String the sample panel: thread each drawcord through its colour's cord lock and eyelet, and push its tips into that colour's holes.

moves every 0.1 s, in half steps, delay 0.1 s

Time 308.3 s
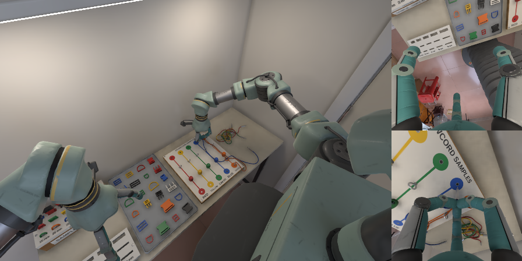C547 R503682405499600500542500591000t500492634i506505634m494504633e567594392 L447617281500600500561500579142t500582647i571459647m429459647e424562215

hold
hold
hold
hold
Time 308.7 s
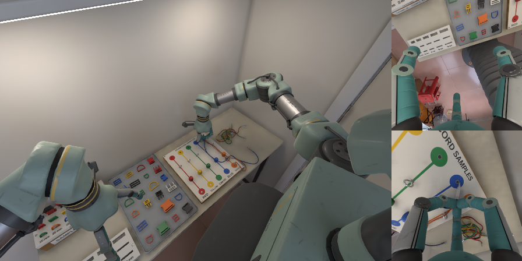C547 R505684405500600500542500591000t500492634i506505634m494504633e568595393 L447617281500600500561500579142t500582647i571459647m429459647e424562215

hold
hold
hold
R501494498
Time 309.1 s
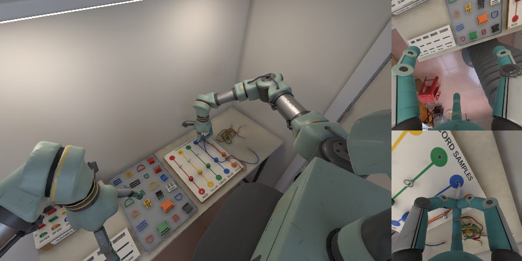C547 R505684405500600500542500591000t500492634i506505634m494504633e568595393 L447617281500600500561500579142t500582647i571459647m429459647e424562215

R501490498
R499486493
R496484489
R496488489
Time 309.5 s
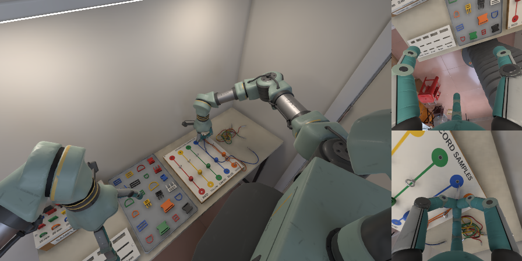C547 R505682405499600500542500591000t500492634i506505634m494504633e569594393 L447617281500600500561500579142t500582647i571459647m429459647e424562215

R494494493
hold
hold
hold
